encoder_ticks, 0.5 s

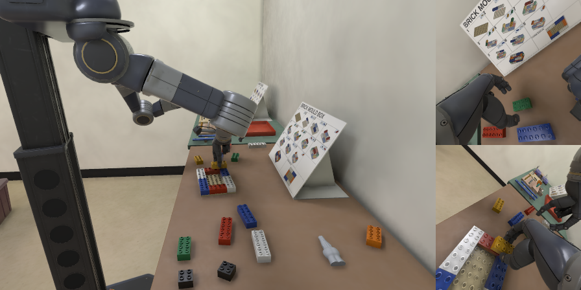R joints 12 62 -100 73 75 -37 -16, 444 104 55, 0 0 -100, 21 98 0, 25, tips 15 25 124, 23 65 125, 7 65 125, -10 43 56, -22 42 51. L joints 52 41 -68 85 38 -63 -1, 563 220 107, 0 0 -100, -95 32 0, 58, tips 15 -10 124, 23 -83 125, 6 -83 125, -10 -40 66, -21 -39 59. Torso joints 638. Base. Camera 97 -820 465, 33 89 -32, 93 -36 -3
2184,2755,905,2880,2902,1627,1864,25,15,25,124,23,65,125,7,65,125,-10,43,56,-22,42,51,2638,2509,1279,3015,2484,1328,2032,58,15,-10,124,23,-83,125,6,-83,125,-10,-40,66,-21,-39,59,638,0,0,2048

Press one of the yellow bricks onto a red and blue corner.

2200,2745,902,2888,2897,1646,1845,10,19,60,110,21,47,119,5,49,118,-10,43,56,-21,42,50,2638,2509,1279,3016,2484,1328,2032,58,15,-10,124,23,-83,125,6,-83,125,-10,-40,66,-22,-40,58,638,0,0,2048
